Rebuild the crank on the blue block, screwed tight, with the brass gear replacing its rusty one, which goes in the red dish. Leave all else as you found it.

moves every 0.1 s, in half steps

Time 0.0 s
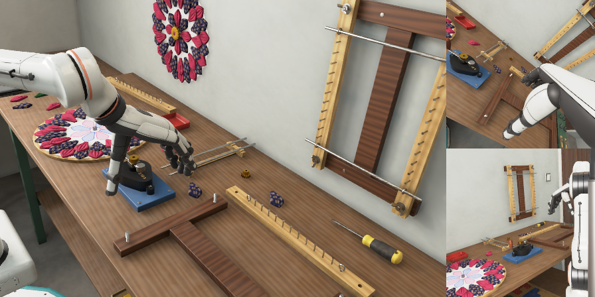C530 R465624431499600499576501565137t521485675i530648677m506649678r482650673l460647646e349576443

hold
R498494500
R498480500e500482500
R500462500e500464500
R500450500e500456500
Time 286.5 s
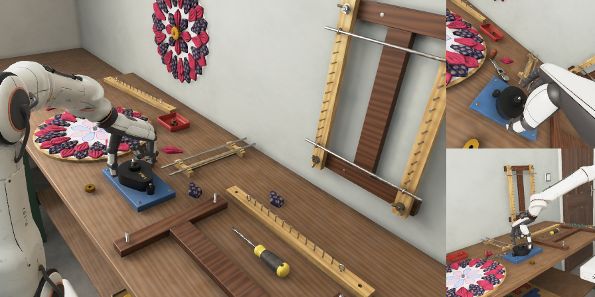C530 R444662500502600501577498564074t521502677i522631678m509562605r486557594l469556584e421562378

hold
Rl501500500
hold
R505490495t500506500i500494500
R512476486500500502500t500511500i500489500
R519466479t500512500i500488500
R522466475500500502500t500511500i500488500
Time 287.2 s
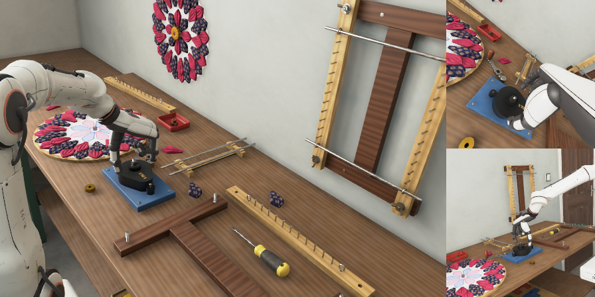C530 R446658498501600500577499564058t521512677i522620678m509562605r486557594l470555585e421561374

R522476473t500510500i500488500
R524486473t500510500i500488500
R524494473t500509500i500488500
R522500473t500509500i500488500
R522504473t500510500i500488500
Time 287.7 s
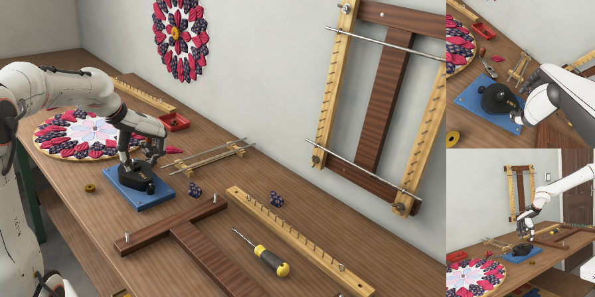C530 R452654491500600500577500564033t521527677i522600678m509562605r486557594l470555585e421561367

R522504475t500510500i500488500
R522502475500500500500t500511500i500494500
R522502475t500511500i500494500
R517502480t500502499i500495499
Rt501512496i502482495m500500497r500500497l500501498
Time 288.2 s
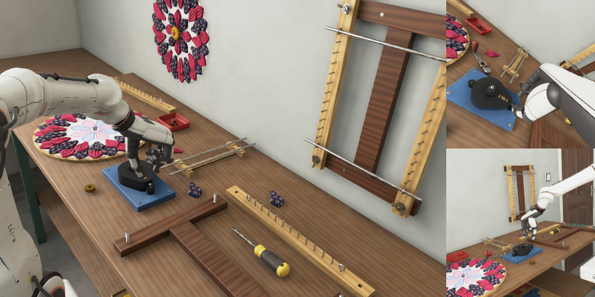C530 R458656485500600500577500564011t522542676i522587678m509562605r486557594l470555585e421561362

R503498496t500503500i499500500m499500500r500500499l501500500
Rt499500501i499505501m500500501r500500501l500500501
Rt499498502
Rt500508498i501492498m500499498r500500498l500500499
Rt500503500i500498500m500499500r500500499l501500500
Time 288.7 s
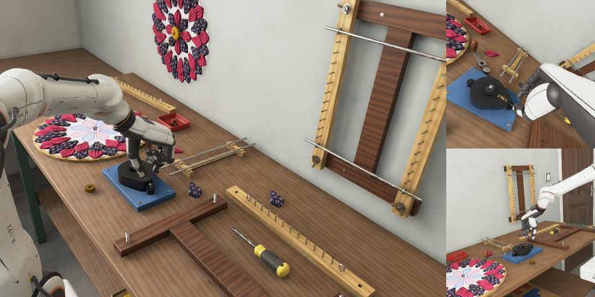C530 R458656485500600500577500564004t521548676i522583677m509562605r486557593l470556584e421561362

Rt500498501i499504501r500500501
Rm500500501r500500501l500500501
hold
hold
R500516500i500501500
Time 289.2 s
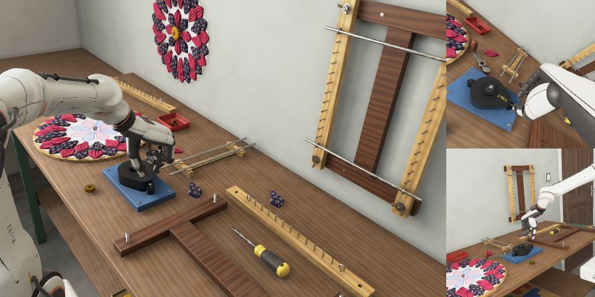C530 R458656485500600500577500564007t521546677i522586678m509562606r486557594l470555585e421561362

R500532500
R500538498
R500532498
R500526498
R500520498
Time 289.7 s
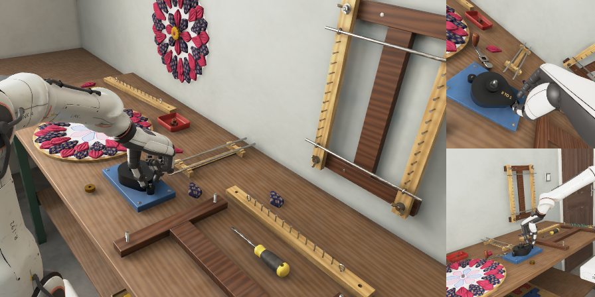C530 R458664485500600500577500564007t521546677i522587678m509562606r486557594l470555585e421561365

R500510498
hold
hold
R502500500
R502502500
hold
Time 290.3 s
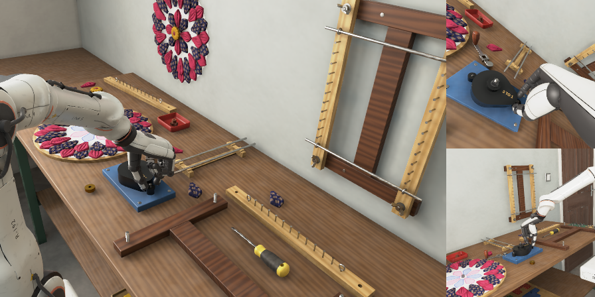C530 R458666485500600500577500564008t521545677i522587678m509562606r486557594l470555585e421561366

R500500498
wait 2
Rt500501499
Ri500498500
Rt500501500i500496500
Rt500499500
Ri500496500
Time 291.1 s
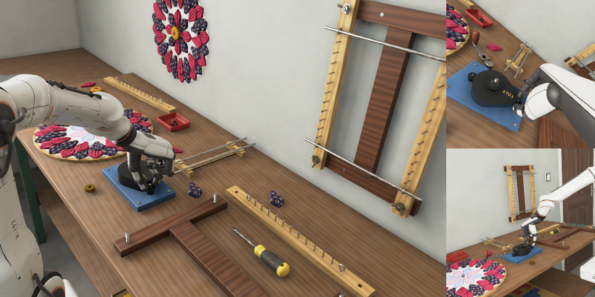C530 R458666485500600500577500564006t521546677i522583678m509562605r486557594l470555585e421561366

Ri500496500
Ri500496500
Rt500503500i500498499m500500499r500500499l501500499
Ri500498499m500500496r500501496l501501496
Rt500505499i500497499m500499495r500500496
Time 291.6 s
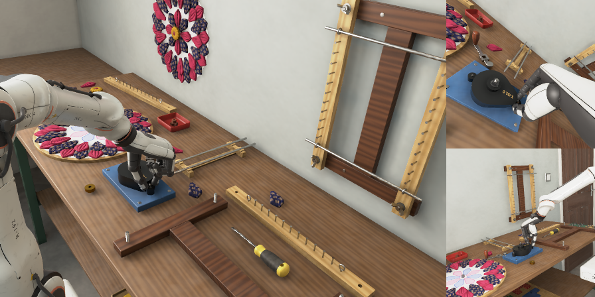C530 R458666485500600500577500564004t521546677i523580678m509562604r486557592l470556583e421561366

Rm500500495r500500496l500500496
Rm500500496r500501497l500500497
Rm500501497r500501497
Rl500501499
Rt500503500
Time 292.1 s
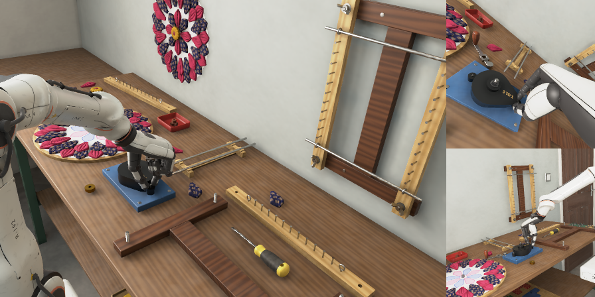C530 R458666485500600500577500564002t521548676i523579678m509562598r486558587l470557579e421561366

R502498498i500498499m500500498r499501498l500500499
Rt500504499i500497499l501500498
R502498498m500500498r500501498
Ri500498500m500500498
Rt500502500
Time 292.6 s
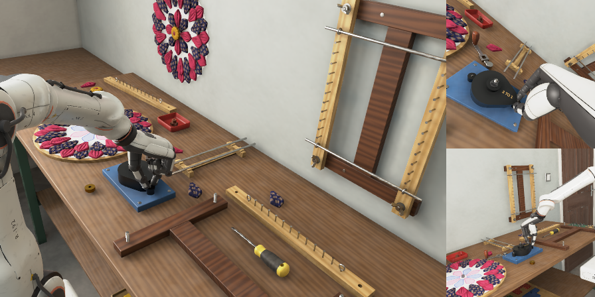C530 R458666485500600500577500564000t521550676i523577677m509563595r486559585l470557577e421561366

Rt500501500i500499500m500499500
Rt500502500m500500501r499500501l500500501
Ri500498500
Rm500500501
hold
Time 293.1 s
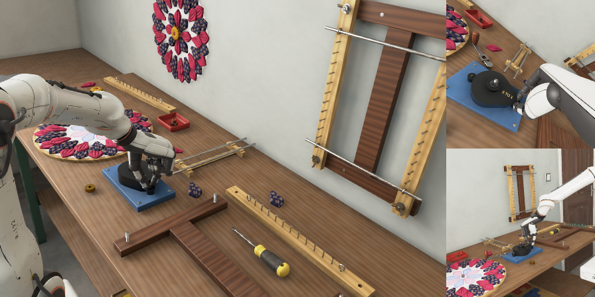C530 R458666485500600500577500564000t521550676i523577678m509562596r486559585l469557577e421561366

Rt500503500i500497499
R500500498502500502500
R503500494511500508500t501504499i501496499
R507500491518500513500t501505499
R508500489520500517500i501495499m500500499r500500499l501500499
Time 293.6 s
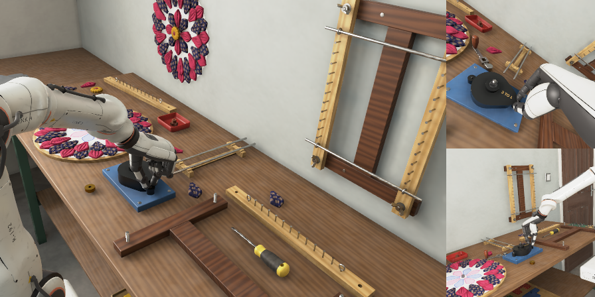C530 R458666485495600507577500564000t522550677i523576678m509562596r485559585l469557577e420561362

R507502491520500517500
R507502491520500517500m500500498
R507500493520502515500r500501499
R505500495
Rt500506498i500494498
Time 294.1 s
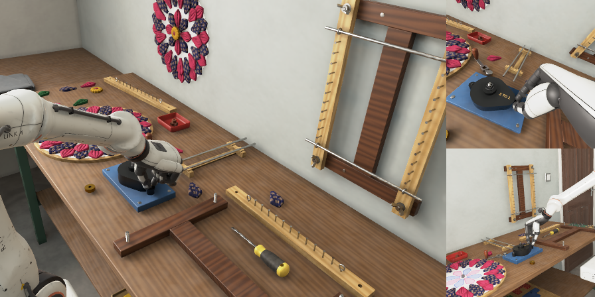C530 R459666484481596522577500564000t522551677i524576678m509562594r486559584l470557577e418562356

R500500498500500500500t500504499i500495499
Rt500504499
Ri501495498
hold
R500502498
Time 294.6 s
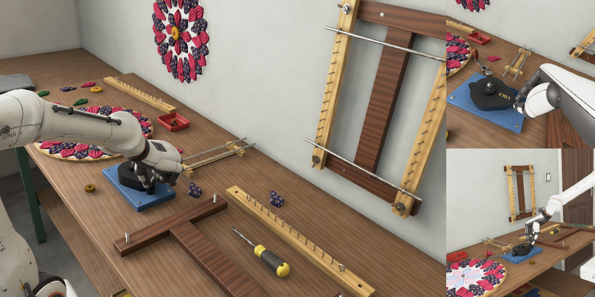C530 R459666484481596523577500564000t521552676i524573677m509562594r486559584l470557576e418562356

R501502496
hold
R501502496
R501502494
hold
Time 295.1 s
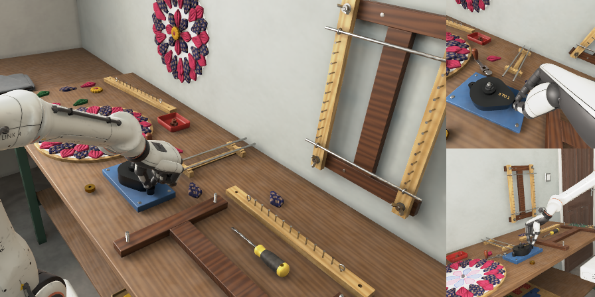C530 R459665483481596523577500564000t522553676i524573677m509562594r486559584l470557576e417562356

Rt500504499i500498500l500501499
hold
hold
hold
R500494498
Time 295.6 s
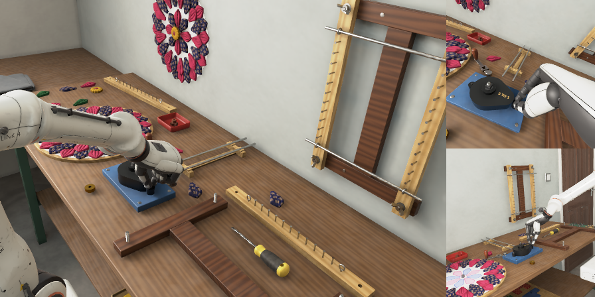C530 R459665483481596523577500564000t522554676i524572678m509562594r486559584l469558576e417562355

R501486496
R503474490496500497500t500502499i500498499
R508464485493500493500t500502500
R511460481489500490500
R513462480487498490500
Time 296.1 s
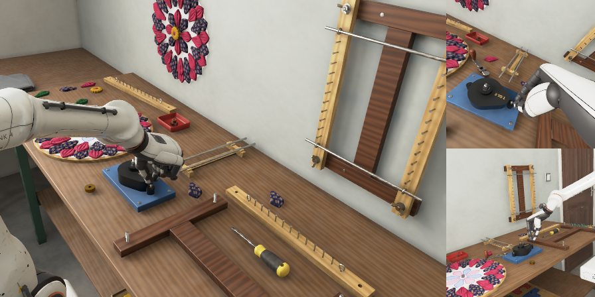C530 R461659480486597518577500563000t521555676i524573678m509562594r486559584l469558576e416562351

R513462480487498492500
R511470481489500492500i501496499
R508480489
Rt500502499i500497499
Rm500500501r500500501l501499501
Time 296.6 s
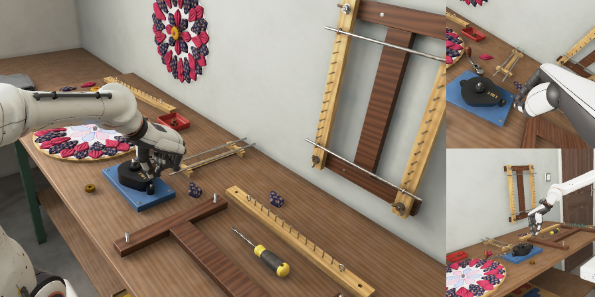C530 R464652476491599511577500564000t521555676i524573678m509562594r486559584l469558576e415563349

Rm500500502
Rr500499501l501499502
hold
R509500491t501500500i500501500m500500501r500500501
R530502478498500500500t500491501i499511502m500500503r500500503l500500502
R543504470498500498500t500481501i498523501m500498506l500499506
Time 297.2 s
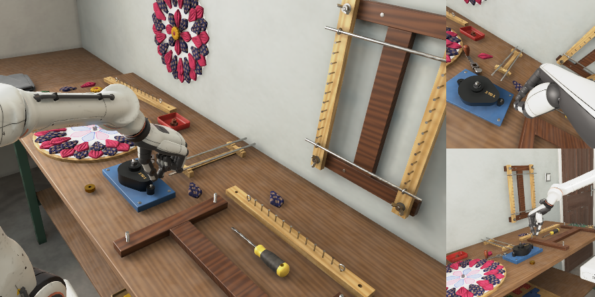C530 R466652474491599511577500564000t521553676i523576678m509562597r486559586l470557578e414563349

R548506467498500498500t500479501i498525500m500498506r500500503
R550506465498500498500t500486500m500499505r500500503l501499504
R550506465498500498500m499501503r500500503
R548504467498500498500r500500503
R548504467m500501501r500499502
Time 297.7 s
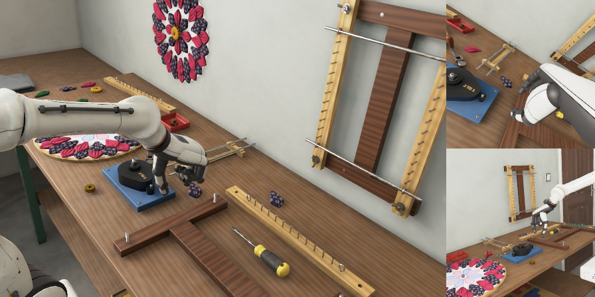C530 R479654465492599509577500564028t521532677i522601678m509561605r486558592l470555584e411563349

R548504467496502497500r500499502
R548504467
R548504467499500496500
R549506467499500496500
R548506467496500497500
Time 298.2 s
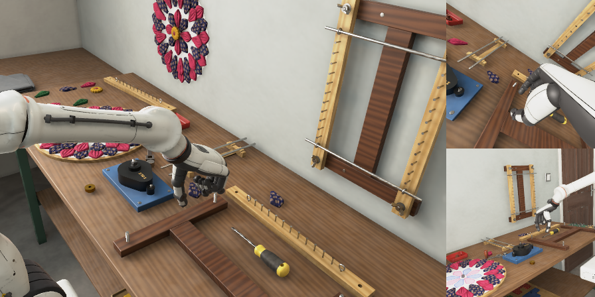C530 R491656457494600508577500564029t521531677i522602678m509561605r486557593l470555584e408563352

R548506467496500497500
R550504465
R550504465499502496500
R550506465
R548506465496500497500
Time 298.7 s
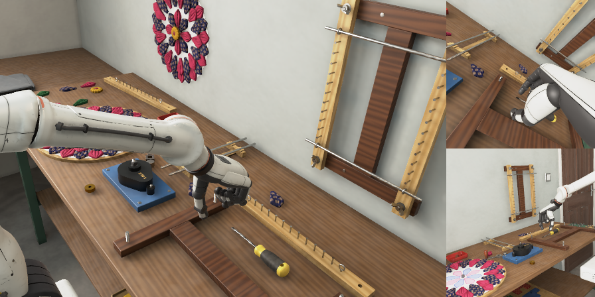C530 R504657448495600506577500564029t521531677i522602678m509561605r486557593l470555584e409562357

R548506467496500497500
R548506467
R548506467498500498500
R548504467497500495500
R547504469
